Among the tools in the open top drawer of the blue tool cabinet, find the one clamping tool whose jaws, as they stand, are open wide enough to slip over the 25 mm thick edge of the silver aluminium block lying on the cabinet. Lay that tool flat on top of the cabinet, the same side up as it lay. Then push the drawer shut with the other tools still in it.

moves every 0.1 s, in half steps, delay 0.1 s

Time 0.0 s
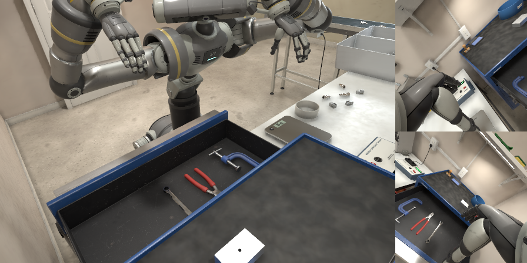C536 R459556407500600500563500423081t513490603i518589604m503590605r489590602l476588586e400577432 L564573446500600500437500578081t513510603i518411604m503410605r489410602l476412586e608564506

hold
R504506501500498500500
R512514501500492500500
R524528501500484500500
R538544504500476500500
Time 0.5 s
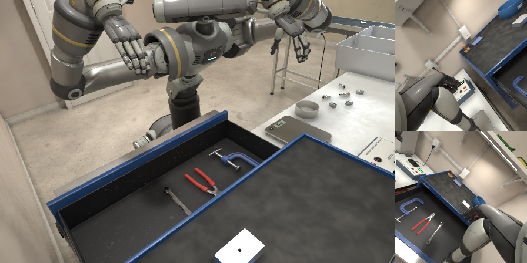C536 R460557408500600500565500424081t513490603i518589604m503590605r489590602l476588586e401578432 L564573446500600500437500578081t513510603i518411604m503410605r489410602l476412586e608564507

R548556505500470500500
R554562504500466500500
R556564506500462500500
R556564506500462500500
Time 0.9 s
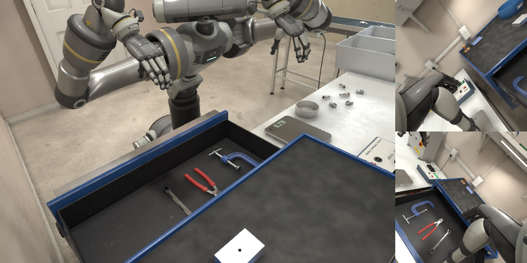C536 R469568408499600500579500439081t513490603i518589604m503590605r489590602l476588586e402585430 L564573446500600500437500578081t513510603i518411604m503410605r489410602l476412586e608564506

R554564506500462498500
R554562504500462498500
R552562504500462500500
R552562506500462500500
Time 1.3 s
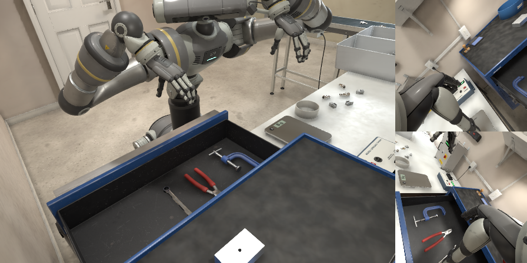C536 R483584410500600500595500468081t513490603i518589604m503590605r489590602l476588586e403590430 L564573446500600500437500578081t513510603i518411604m503410605r489410602l476412586e608564506

R552560506500464498500
R552560506500464498500
R552560506500462500500
R552560506500462500500
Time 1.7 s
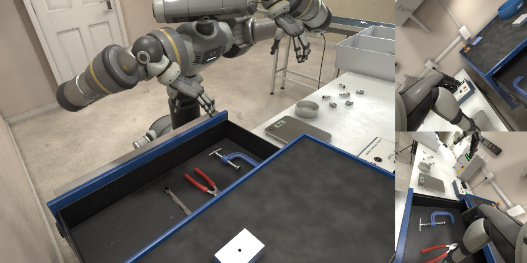C536 R494597411500600500600500495081t513490603i518589604m503590605r489590602l476588586e403587429 L564573446500600500437500578081t513510603i518411604m503410605r489410602l476412586e608563506

R552560504500462500500e521388490
R552560504500464498500e543396481
R554562504500462498500
R555562502498462498500
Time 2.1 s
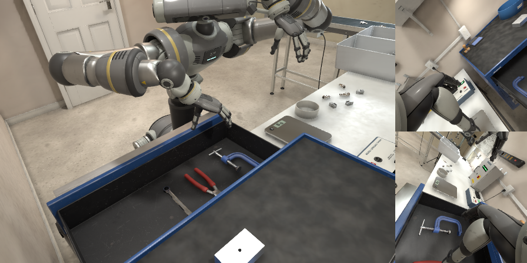C536 R505610412499600500597500523081t513490603i518589604m503590605r489590602l476588586e407565427 L564573446500600500437500578081t513510603i518411604m503410605r489410602l476412586e608563506

R558564505498462500500
R558566505500464500500
R556564504500464498500
R550558505500466498500
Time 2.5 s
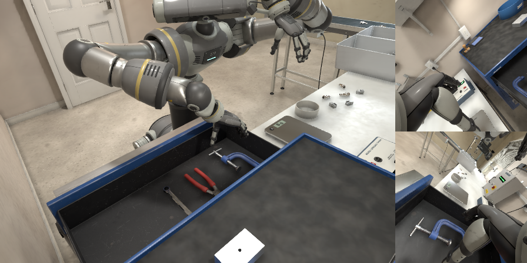C536 R517624413499600500587501549081t513490603i518589604m503590605r489590602l476588586e425555418 L564573446500600500437500578081t513510603i518411604m503410605r489410602l476412586e608563506

R540546505500474500500
R528532504500484500500
R514516503500492498500
R504506501
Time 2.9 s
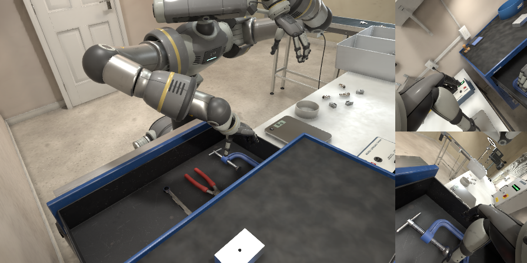C536 R525633414500600500578500563081t513490603i518589604m503590605r489590602l476588586e438557411 L564573446500600500437500578081t513510603i518411604m503410605r489410602l476412586e608563506

hold
R500500500
hold
R502504500
R503514503
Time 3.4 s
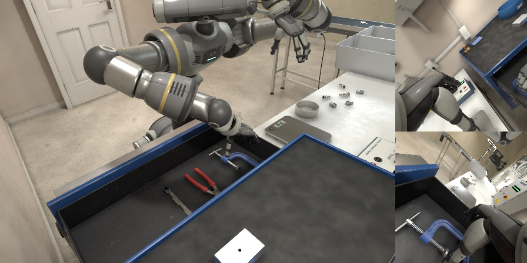C536 R525633414500600500578500563081t513490603i518589604m503590605r489590602l476588586e439558411 L564573446500600500437500578081t513510603i518411604m503410605r489410602l476412586e608564507

R509530506
R512548511
R512554511
R510550510
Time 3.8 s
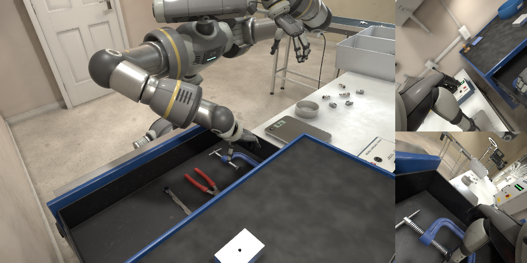C536 R527641416500600500578500563081t513490603i518589604m503590605r489590602l476588586e442560409 L564573446500600500437500578081t513510603i518411604m503410605r489410602l476412586e608564507

R507542506
R502534502
R500526500
R500520500
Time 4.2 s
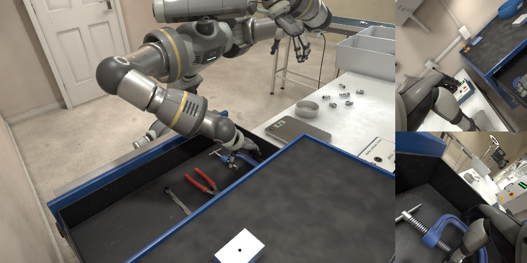C536 R528649417500600500578500563081t513490603i518589604m503590605r489590602l476588586e446564407 L564573446500600500437500578081t513510603i518411604m503410605r489410602l476412586e608563506

R500514500
hold
hold
Rt500502501i500498501m500497500r500498500l500499501
Rt500505501i500495501m500494500r500494500l500496502
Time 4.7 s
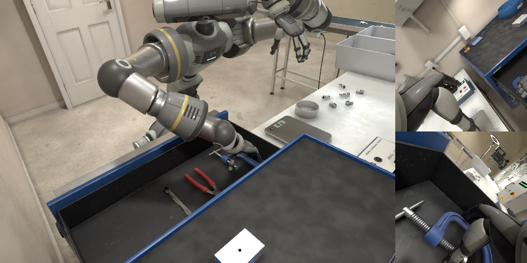C536 R528651417500600500578499563081t513490603i518589604m503590605r489590602l476588586e447566407 L564573446500600500437500578081t513510603i518411604m503410605r489410602l476412586e608563507

Rt500508501i500492501m500490500r500491500l500494503
Rt500510500i500490500m500488500r500490500l500493504
Rt500502501i500490500m500488501r500490500
Rt500509502i500497501m500500501r500499500
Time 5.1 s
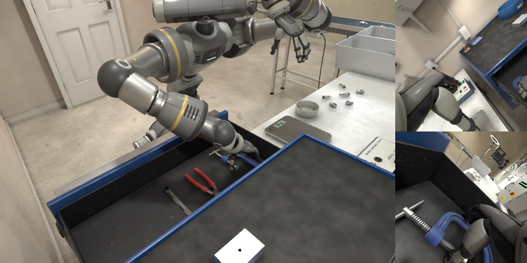C536 R528651417501600500578499563072t513496604i518581605m503581605r489581602l476581589e447566407 L564573446500600500437500578081t513510603i518411604m503410605r489410602l476412586e608564507

Rt500526502i500492502m500498501r500498500
Rt501542498i499486502m500496500r500497500
Rt501541497i499481501m500493500r500494501
R502502500t501538496i499478501m500490500l500501500
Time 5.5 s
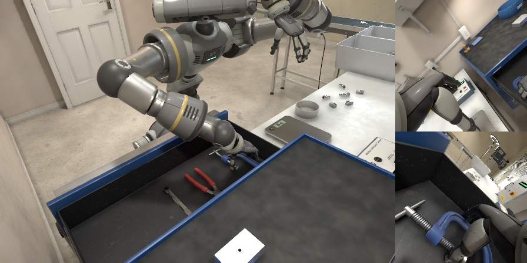C536 R528651417501600500578499563070t513500605i517582606m503582605r489582602l477578591e446566407 L564573446500600500437500578081t513510603i518411604m503410605r489410602l476412586e608563507

Rt501536496i500477501m500489500r501492501
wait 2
R502490500
R499478504
R488462518t499535497e485468511
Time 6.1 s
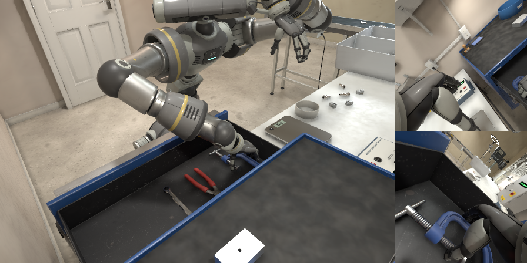C536 R528651417500600501578499563069t514500605i517582605m503582605r489582602l477579590e446566407 L564573446500600500437500578081t513510603i518411604m503410605r489410602l476412586e608564506

R474452533
R468448540
R468452540
R475466531
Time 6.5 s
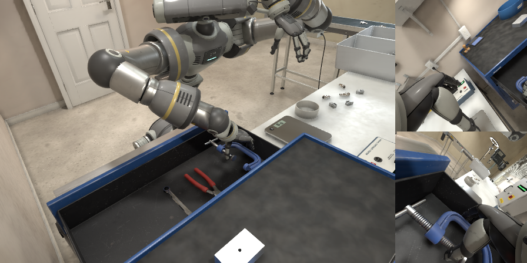C536 R524642423500600500578500563069t513500605i517582606m503582605r489582602l477579590e440559410 L564573447500600500437500578081t513510603i518411604m503410605r489410602l476412586e608563506

R483478521
R489488514
hold
Rt504535497
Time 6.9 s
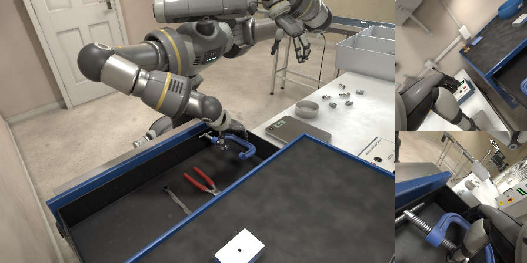C536 R520637427501600500578500563070t510500605i517582606m503582605r489583602l477579590e435557413 L564573446500600500437500578081t513510603i518411604m503410605r489410602l476412586e608564506

hold
R500496500
R504488493t505535497
R510476484500502502500
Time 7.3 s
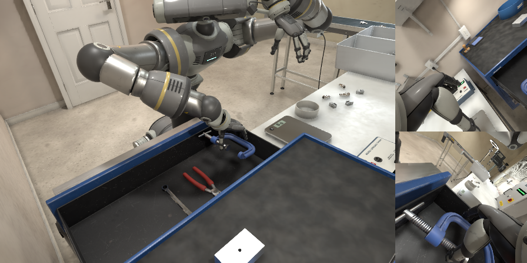C536 R520637427500600500577500563070t511500605i518582606m503582605r489583602l477579590e435557413 L564573446500600500437500578081t513510603i518411604m503410605r489410602l476412586e608564506

R519454471500510500500
R522432464498518500500
R523416462498526500500
R521408462500530500500e499454522
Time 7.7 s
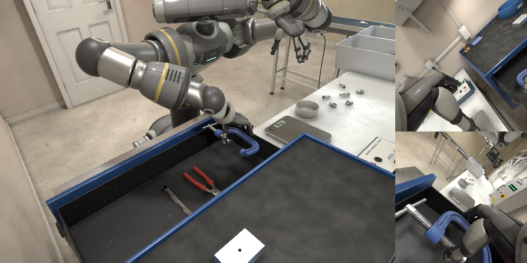C536 R523628422500600500582500558069t514500605i518582606m503582606r490582602l477579590e435554414 L564573446500600500437500578081t513510603i518411604m503410605r489410602l476412586e608564506

R524410456500534500500t499536496
R530416449500536500500
R539432437500538500500
R545452428500538500500
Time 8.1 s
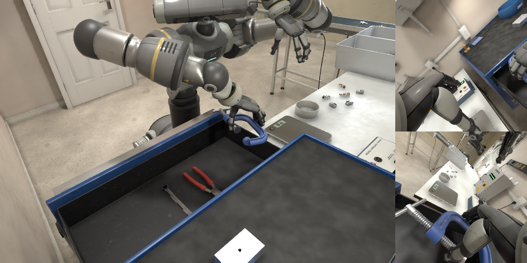C536 R529608411500600500594500533069t514500605i518582606m503582606r489582602l477579590e435544418 L564573446500600500437500578081t513510603i518411604m503410605r489410602l476412586e608564506

R553476420500538500500e552492487
R557490412498538500500e552512477
R557498410498538500500t498535497e557520474
R557500410498538500500e563522477 Le500504498
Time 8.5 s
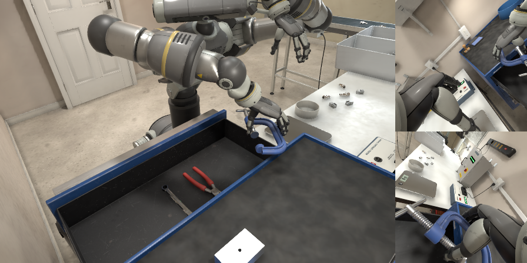C536 R541604393500600500600500505069t514500605i517582606m503582606r489582602l477579590e445542416 L564573446500600500437500578081t513510603i518411604m503410605r489410602l476412586e608563507

R559502411498538500500e564526478
R557502410498538500500e570528479
R557502412498536500500e573530484
R556502414498536500500e575536486
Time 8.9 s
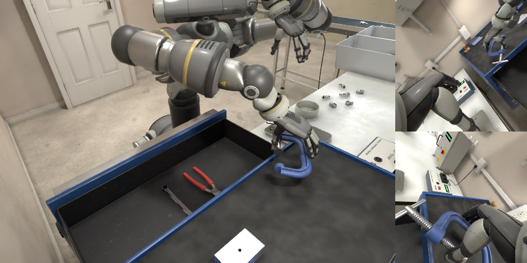C536 R551605376499600500598501481069t513500605i517582606m503582606r489582602l477579590e459547411 L564573446500600500437500578081t513510603i518411604m503410605r489410602l476412586e608564506

R547504428498530500500e564540488
R535508444498524500500e551540491
R529510453498522500500e540552488
R520522467498520500500e525554487
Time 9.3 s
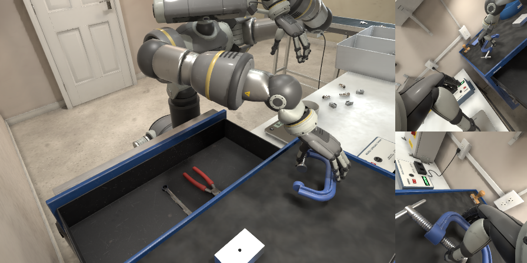C536 R562607360500600500590500457069t512500605i517582606m503582606r489582602l477579590e473556409 L564573446500600500437500578081t513510603i518411604m503410605r489410602l476412586e608564506

R508542483500516500500e510540492
R503538495500510500500
R500524500
R500514502
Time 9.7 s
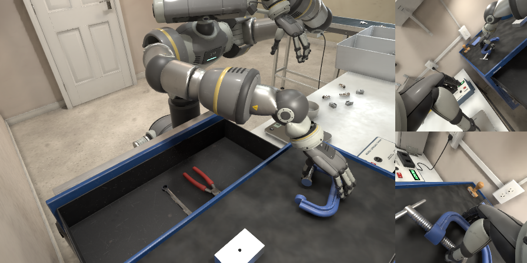C536 R564614356500600500586500448069t512500605i517582606m503582606r489582602l477579590e477564407 L564573446500600500437500578081t513510603i518411604m503410605r489410602l476412586e608564506

hold
R500498500
hold
hold
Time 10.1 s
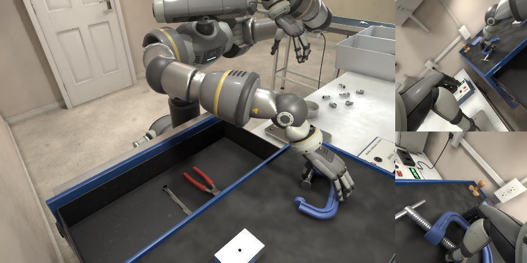C536 R564616356500600500586500448069t512500605i517582606m503582605r489582602l477579590e477565407 L564573446500600500437500578081t513510603i518411604m503410605r489410602l476412586e608564506

hold
R500498500t500523500i500485502m501493500r500495501
Rt500505501i500497501m500498500r500499500
R500496502t500499500i500501500m500501500r500501500
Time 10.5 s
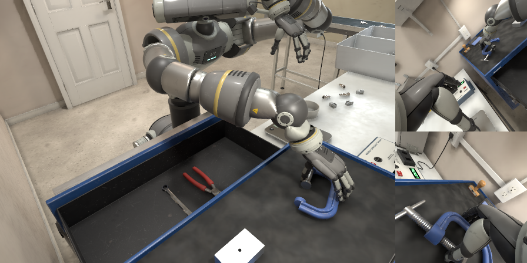C536 R564616356500600500586500448070t512499605i518582606m503582606r489582602l477579590e477565407 L564573446500600500437500578081t513510603i518411604m503410605r489410602l476412586e608564506

Rl500501500
R500494500t500501500i500501500m500501500r500501500l500502499
R500496500t500501500i500501500m500501500r500501500
R500498500500500500500t500498500i500503499m500504500r500504500l500504498
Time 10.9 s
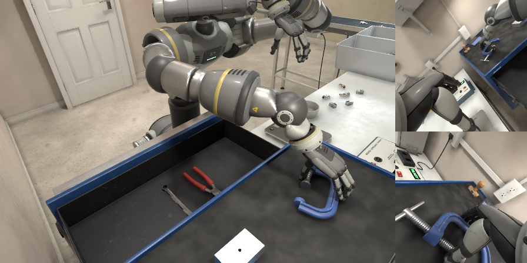C536 R564615356500600500586500448075t512497605i518584606m503584606r489583602l477579590e477565407 L564573446500600500437500578081t513510603i518411604m503410605r489410602l476412586e608564506

R500494500t500493499i500504499m500506500r500505500l500505498
R500484500t500492498i500504499r500505500l500506497
R498470502t500495499l500506497
R491454504r500502500l499506497
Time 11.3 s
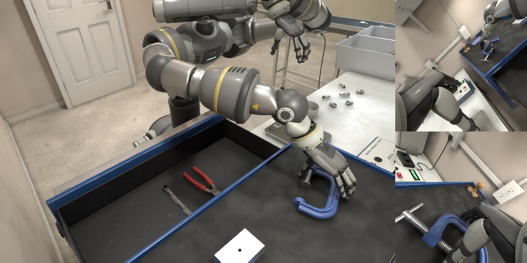C536 R564613356500600500586500448081t512491604i518588604m503589606r489588602l477582589e477564407 L564573446500600500437500578081t513510603i518411604m503410605r489410602l476412586e608564506

R479446510
R450462524
R417490539
R400508545498500500500t500501500e379494502
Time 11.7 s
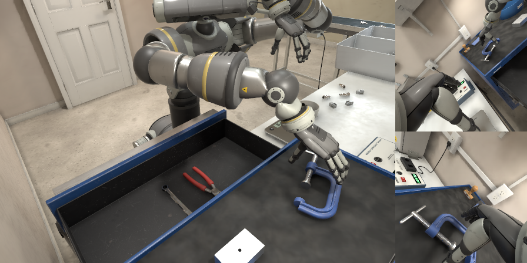C536 R559604359500600500586500448081t512489603i518589604m503590606r489590602l476588586e470559407 L564573446500600500437500578081t513510603i518411604m503410605r489410602l476412586e608564506

R399512547e381504508
R401512548500500502500e388508516
R401510548e390514523
R399510547e393524527
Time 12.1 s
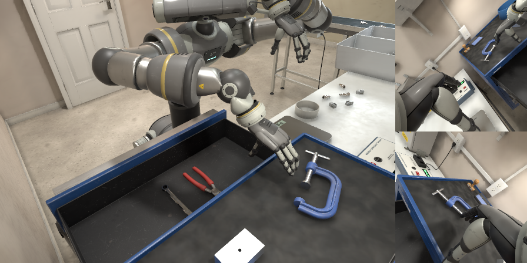C536 R535607370500600498586499448081t512490603i518589604m503590606r489590602l476588586e445559409 L564573446500600500437500578081t513510603i518411604m503410605r489410602l476412586e608564506

R399510547500500502500e394534534
R399510547
R401512548
R401512548
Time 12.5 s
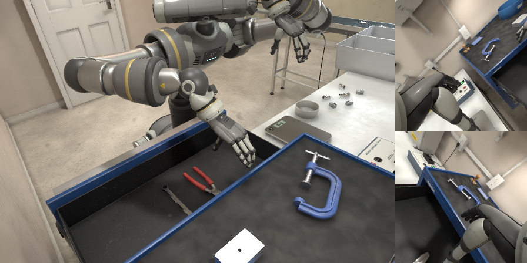C536 R514609380499600497585499448081t512490603i518589604m503590606r489590602l476588586e422566416 L564573446500600500437500578081t513510603i518411604m503410605r489410602l476412586e608564506

R401512548500498502500
R401512548
R400512545500500502500
R400510545e439588579
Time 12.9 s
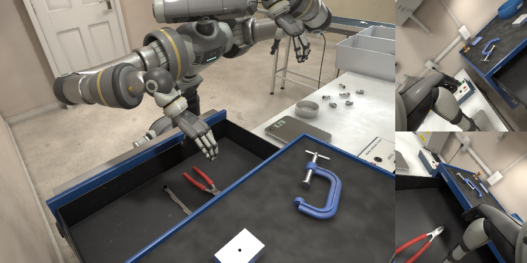C536 R492611390499600497586499449081t512490603i518589604m503590606r489590602l476588586e403581429 L564573446500600500437500578081t513510603i518411604m503410605r489410602l476412586e608564506

R400510545500500502500
R399512547
R399512547500500502500
R400510545
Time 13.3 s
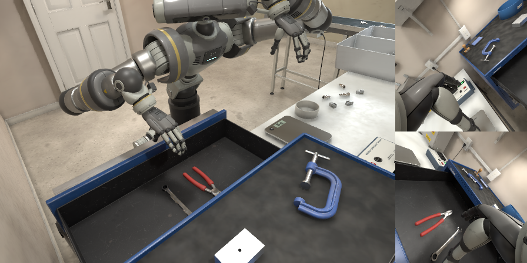C536 R471614400498600496586499448081t512490603i518589604m503590606r489590602l476588586e392601447 L564573446500600500437500578081t513510603i518411604m503410605r489410602l476412586e608564506

R400510545500500502500e487562595
R399510547e490554600
R399510547500500502500
R400512545
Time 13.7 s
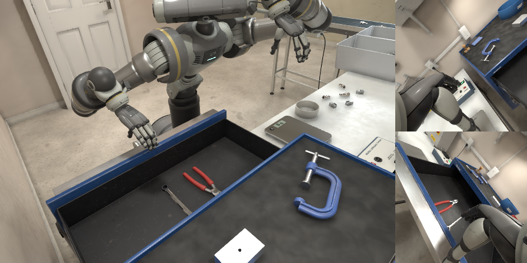C536 R452616409498600495586499448081t512490603i518589604m503590606r489590602l476588586e388616469 L564573446500600500437500578081t513510603i518411604m503410605r489410602l476412586e608564506

R400514545500500502500
R402522544
R409534539500500502500
R435558526
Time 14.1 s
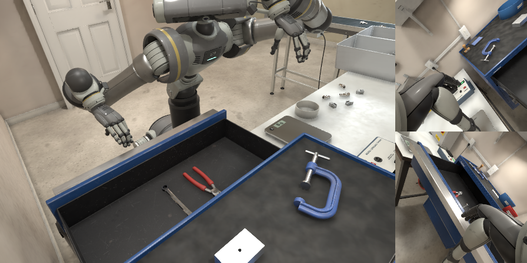C536 R429620420497600494586499448081t512490603i518589604m503590606r489590602l476588586e391624488 L564573447500600500437500578081t513510603i518411604m503410605r489410602l476412586e608564506

R462572512500500502500
R485560501
R497540497500500502500
R500520498
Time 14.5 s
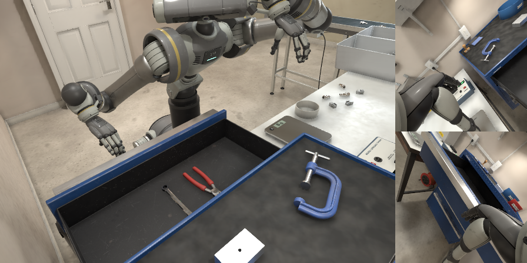C536 R422633422497600493586499448081t512490603i518589604m503590606r489590602l476588586e396630499 L564573446500600500437500578081t513510603i518411604m503410605r489410602l476412586e608564506

hold
hold
hold
R508498490
R517498479
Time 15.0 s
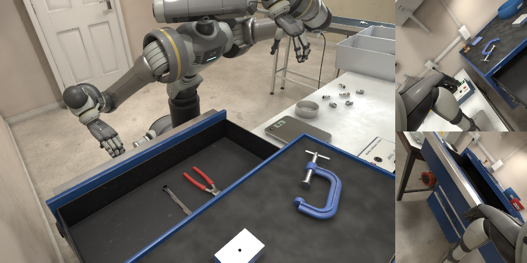C536 R421635422496600493586500448081t512490603i518589604m503590606r489590602l476588586e396631500 L564573446500600500437500578081t513510603i518411604m503410605r489410602l476412586e608564506

R525500471
R531500464
R540500450
R551500436
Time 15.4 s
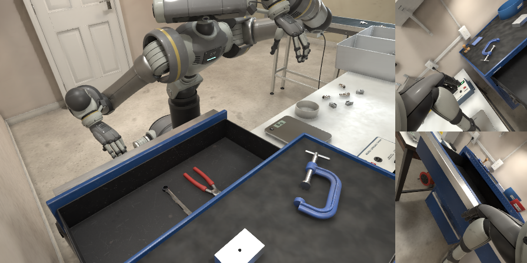C536 R426634417496600493586500448081t512490603i518589604m503589606r490588603l477585587e395631494 L564573447500600500437500578081t513510603i518411604m503410605r489410602l476412586e608564506

R557500429m500502499r499503499l499504498
R557500429r499503499
R557500429r499503499l499504497
R557500429r499503499l499505497
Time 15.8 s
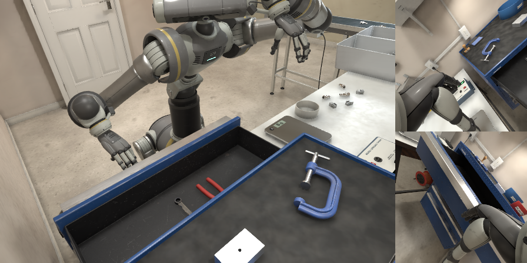C536 R437635403496600494586500448081t512490603i518589604m503589605r490589603l477586587e393628479 L564573447500600500437500578081t513510603i518411604m503410605r489410602l476412586e608564506

R559500429r499503499
R557498429r499503499l498505497
R557498429
R557498429
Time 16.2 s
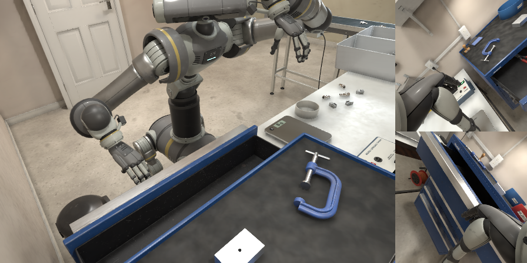C536 R449635388496600494586500448081t512490603i518589604m504590605r489590602l477587586e394622462 L564573446500600500437500578081t513510603i518411604m503410605r489410602l476412586e608564506

R557498431l498505497
R554498434
R548498443
R540500451
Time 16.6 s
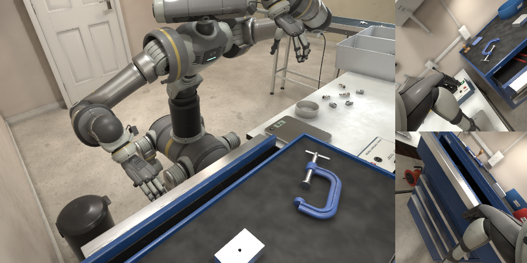C536 R461635374496600494586501448081t512490603i518589604m504590605r489591602l477588586e396612446 L564573446500600500437500578081t513510603i518411604m503410605r489410602l476412586e608564506

R536500457r501500500
R536500457r500499500
R531500462
R525500469r500499500
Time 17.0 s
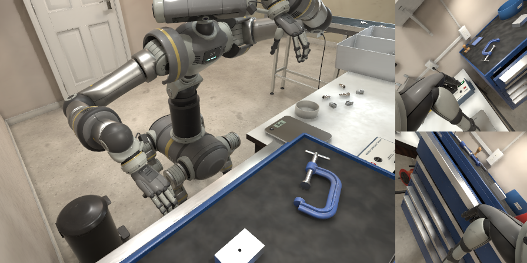C536 R469634364496600494586500448081t512490603i518589604m504590605r489591602l476588586e400600435 L564573447500600500437500578081t513510603i518411604m503410605r489410602l476412586e608564506

R519500478l499504497
R512500484l501500500
Rl500499501
hold
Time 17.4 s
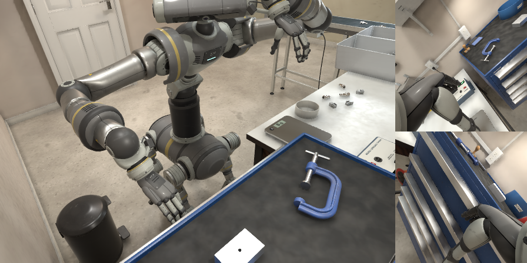C536 R473634359496600493586500448081t512490603i518589604m504590605r489590602l476589585e402586430 L564573447500600500437500578081t513510603i518411604m503410605r489410602l476412586e608564506

hold
hold
R496496509r499502500l498503498
R487490520e494580519
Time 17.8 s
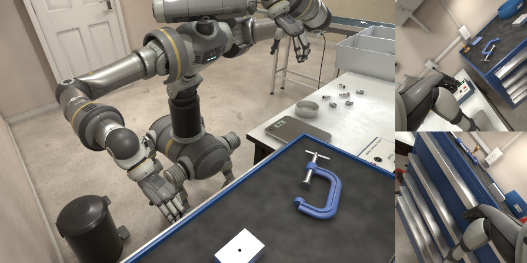C536 R473634358496600493586499448081t512490603i518589604m504589605r490589602l478586586e402586430 L564573447500600500437500578081t513510603i518411604m503410605r489410602l476412586e608564506

R471480539502498500500r500501500
R457470554l500499501
R447466562l501498502
R450468558m500499500l501499501
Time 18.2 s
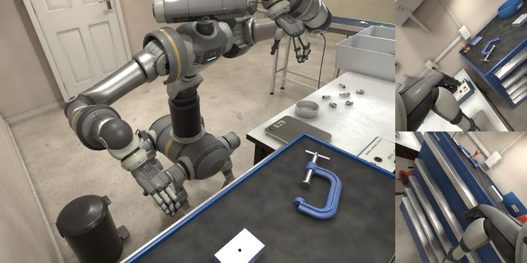C536 R468630365497600493586499449081t512490603i518589604m504590605r489591602l476589585e400604437 L564573446500600500437500578081t513510603i518411604m503410605r489410602l476412586e608564506

R461476545
R475486529
R489494514
hold
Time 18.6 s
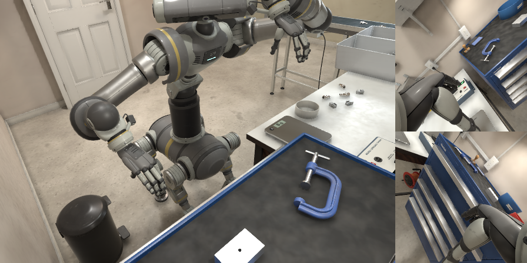C536 R459625375497600493586499449081t512490603i518589604m504589605r489591602l477588586e398614445 L564573446500600500437500578081t513510603i518411604m503410605r489410602l476412586e608564506

hold
hold
hold
hold
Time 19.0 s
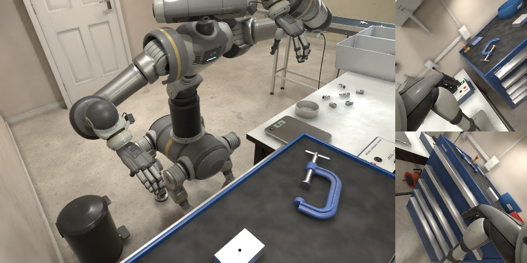C536 R459625376496600493586500449081t512490603i518589604m504589605r489591602l477588586e398614445 L564573446500600500437500578081t513510603i518411604m503410605r489410602l476412586e608564506

R500500500
hold
hold
hold
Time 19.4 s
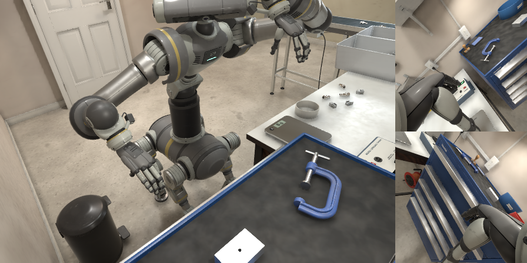C536 R459625376496600494586500449081t512490603i518589604m504589605r489591602l477588586e398614445 L564573446500600500437500578081t513510603i518411604m503410605r489410602l476412586e608564506

done
